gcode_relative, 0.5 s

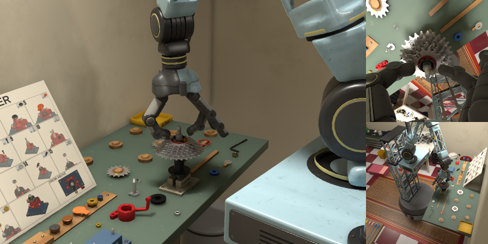R 526 -74 142, -5 -2 -100, -53 -85 4, 42, tips 0 -34 158, 30 108 170, 0 31 160, -30 108 170. Camera -206 791 618, 60 -72 -36, -77 -64 0

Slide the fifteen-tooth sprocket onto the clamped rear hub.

G91 G1 X54.9 Y18.7 Z48.0 A0.2 B-0.9 C0.0 S55.9
M100 (thumb) 0.0 -3.9 4.7
M100 (index) 0.0 11.3 -8.5
M100 (middle) 0.0 3.6 4.5
M100 (ring) 0.0 11.5 -9.6
